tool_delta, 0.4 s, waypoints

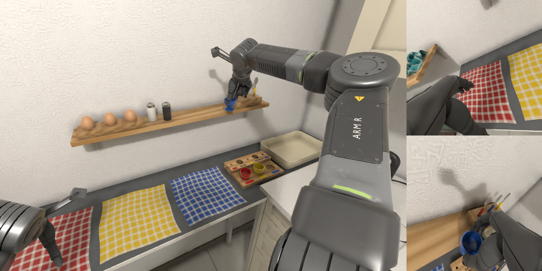R 112 247 719, -23 97 12, 44 0 90, 44, tips 15 16 124, 24 75 125, 6 74 125, -10 42 57, -22 41 51. L -382 467 262, 0 100 0, 75 0 -66, 96, tips 15 12 123, 21 -106 124, 4 -106 125, -13 -107 122, -28 -104 102. Base. Head -49 30. Camera 603, 0 50 87, 100 0 0

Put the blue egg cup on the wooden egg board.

R415487517500501500486t501512498i499494499m500495499r499501499l501499501 L500500500500500500500 B500500500
